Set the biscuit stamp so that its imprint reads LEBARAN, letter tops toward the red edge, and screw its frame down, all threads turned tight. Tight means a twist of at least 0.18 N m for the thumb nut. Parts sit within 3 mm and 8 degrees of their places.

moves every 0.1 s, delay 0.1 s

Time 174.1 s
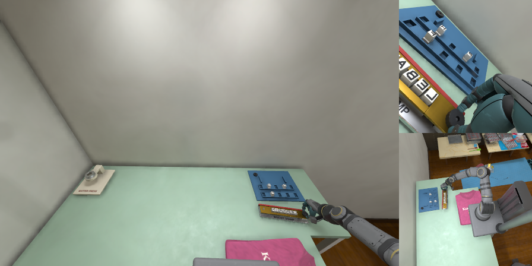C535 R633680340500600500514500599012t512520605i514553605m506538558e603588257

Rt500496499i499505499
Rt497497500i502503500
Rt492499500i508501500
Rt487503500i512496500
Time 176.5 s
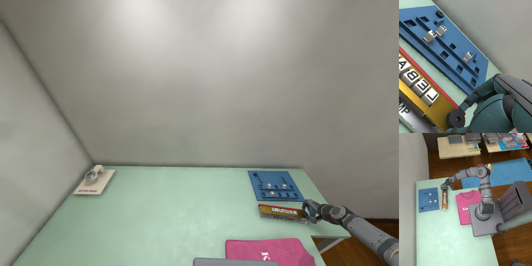C535 R633680340500600500514500599019t510516605i516557606m506538558e603588257

Rt490507500i509493500
Rt497509500i502492499
Rt506511499i496489497
Rt509513498i493487496
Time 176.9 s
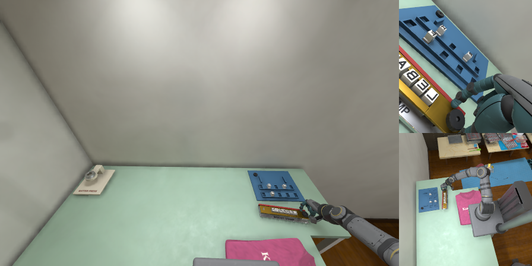C535 R633680340500600500514500599007t499524605i526549605m506538558e603588257

Rt510508499i494490497
Rt510507499
Rt510507499i493491496
Rt510508498
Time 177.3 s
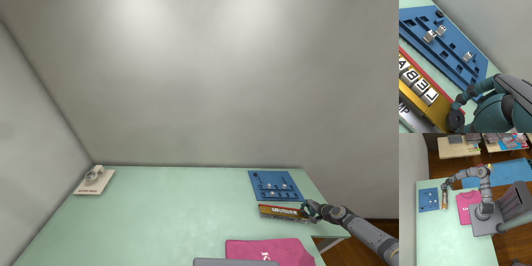C535 R633680340500600500514500599005t502525605i525548606m506538558e603588257

Rt511509498i493491496
Rt511510497i494491495
Rt512511497
Ri496489496
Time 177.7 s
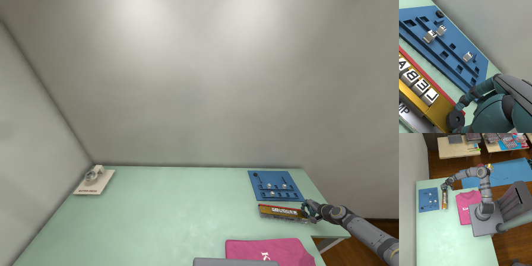C535 R633680340500600500514500599011t506521605i518552605m506538558e603588257

Rt509513497
Rt504499500i497501500
Rt502496500i499504500
Rt501496500i500505500
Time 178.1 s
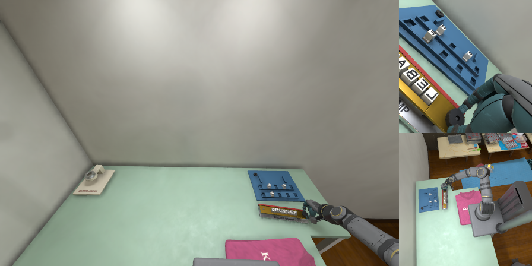C535 R633680340500600500514500599014t512519605i513554606m506538558e603588257

Rt498497500i504503500
Rt491500500i509500500
Rt487504500i513496500
Rt487507500i511494500
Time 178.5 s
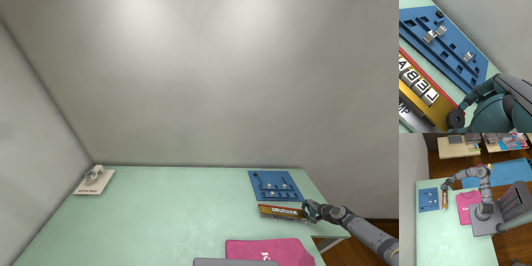C535 R633680340500600500514500599018t507516605i519557606m506538558e603588257

Rt494508499i505493499
Rt502511499i498490498
Rt509513499i494487497
Rt511508500i494490497
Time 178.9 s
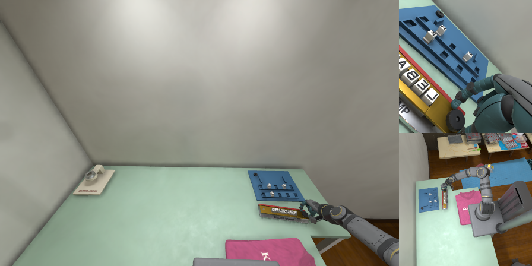C535 R633680340500600500514500599005t500526605i526548605m506538558e603588257

Ri494491497
Rt510507499
Rt510508498i494491496
Rt511508498i494491496
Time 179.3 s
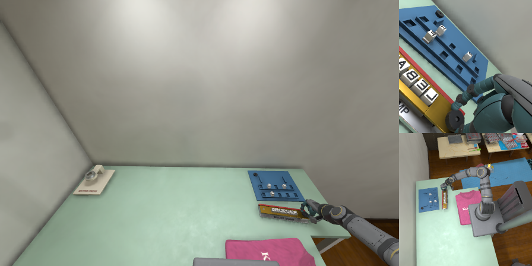C535 R633680340500600500514500599006t502524605i524548605m506538558e603588257

Rt511509497i493491495
Rt512510497
Rt511511497i495490496
Rt510512497i497489496
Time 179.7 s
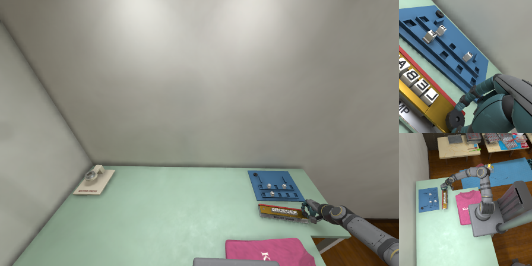C535 R633680340500600500514500599011t508521605i518552605m506538558e603588257

Rt505500500i496501500
Rt503498500i497503500
Rt502496500i499505500
Rt499497500i501504500
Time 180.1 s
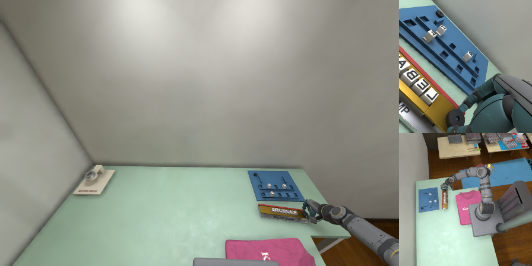C535 R633680340500600500514500599015t513518605i513555605m506538558e603588257

Rt493499500i506502500
Rt488503500i512497500
Rt486506500i513494500
Rt491507500i508493500
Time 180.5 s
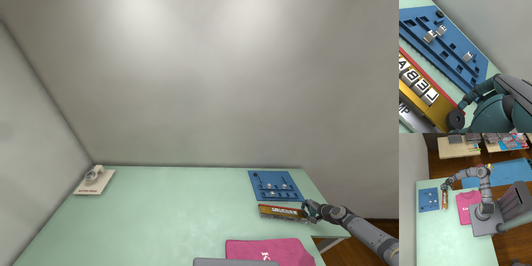C535 R633680340500600500514500599017t504517605i522556606m506538558e603588257

Rt499509499i501491498
Rt507512499i495488497
Rt510513498i493488496
Rt510507499
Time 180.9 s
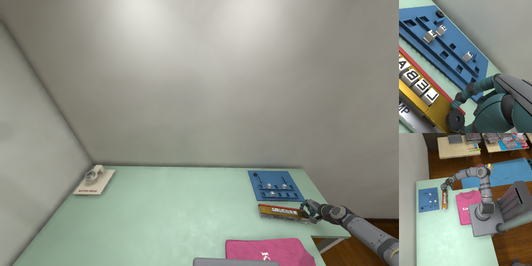C535 R633680340500600500514500599004t500526605i526548605m506538558e603588257

Ri493491497
Rt511507499
Rt511508499i493491496
Rt511509498
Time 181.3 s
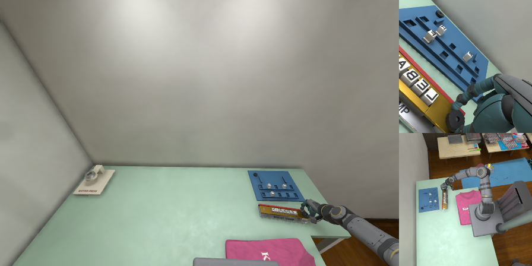C535 R633680340500600500514500599007t503524605i523549606m506538558e603588257

Rt511510497i494490495
Rt511511497i495490496
Ri496489496
Rt508513497i497489496
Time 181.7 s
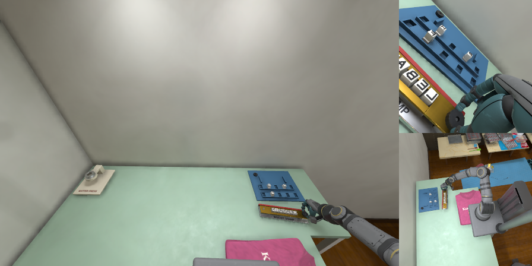C535 R633680340500600500514500599012t510520605i516552605m506538558e603588257

Rt503499499i497502499
Rt501496499i498505499
Ri501505500
Rt496498500i505503500
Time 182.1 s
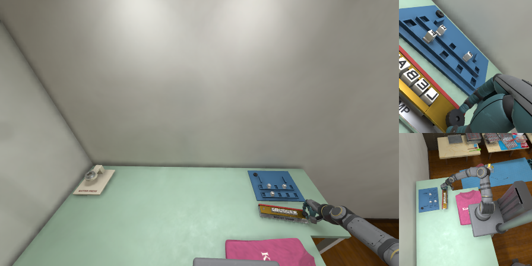C535 R633680340500600500514500599016t513518604i513555605m506538558e603588257

Rt490501500i510499500
Rt486505500i513495500
Rt488506500i510494500
Rt496508500i504492500
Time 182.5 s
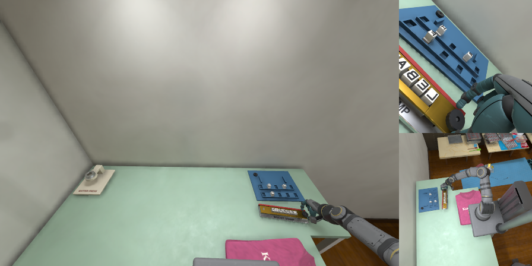C535 R633680340500600500514500599016t504518604i522556605m506538558e603588257

Rt504511500i497489498
Rt509513499i493487497
Rt511508500
Ri494491497
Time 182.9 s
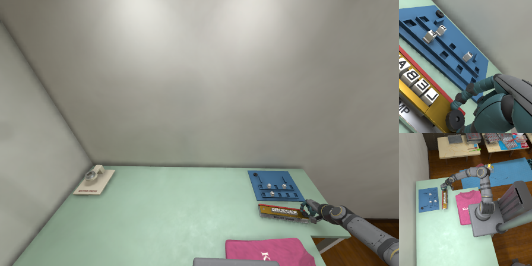C535 R633680340500600500514500599004t500526605i525548605m506538558e603588257

Rt510507499i494491496
Rt510508498i493491495
Rt511508497
Rt512509497i494491495
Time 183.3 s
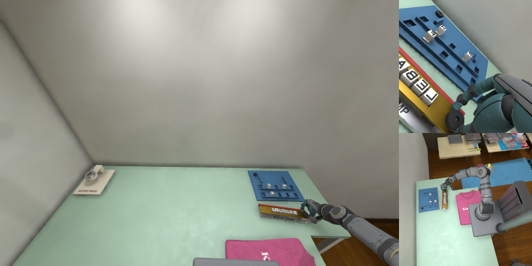C535 R633680340500600500514500599008t503524605i522550605m506538558e603588257

Rt512510497i495490496
Rt511511497i495489496
hold
Rt505499500i497501500
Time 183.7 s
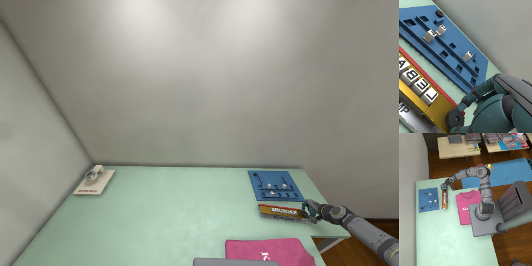C535 R633680340500600500514500599012t509521604i516552605m506538558e603588257

Rt503497500i499503500
Rt502496500i500505500
Rt498497500i502503500
Rt492499500i508501500
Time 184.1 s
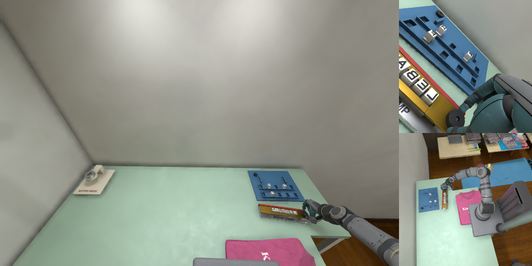C535 R633680340500600500514500599016t513517605i513556605m506538558e603588257

Rt487503500i512496500
Rt487507500i512494500
Rt493508500i507493500
Rt501510500i500491499
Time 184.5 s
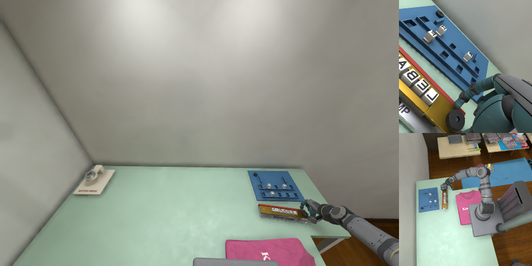C535 R633680340500600500514500599013t499520605i526553606m506538558e603588257

Rt508512499i494488497
Rt509512499i492488496
Rt510507499i494491496
Rt510507499
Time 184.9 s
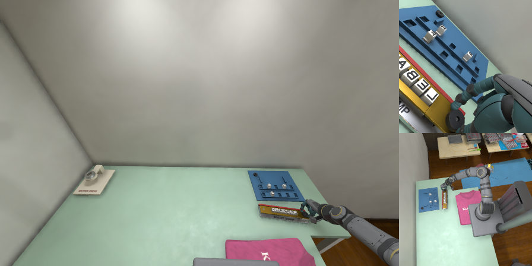C535 R633680340500600500514500599004t501526605i525548605m506538558e603588257

Rt511507498i495491496
Rt511508498i494491496
Rt511509498i493491496
Rt511510498i493491496
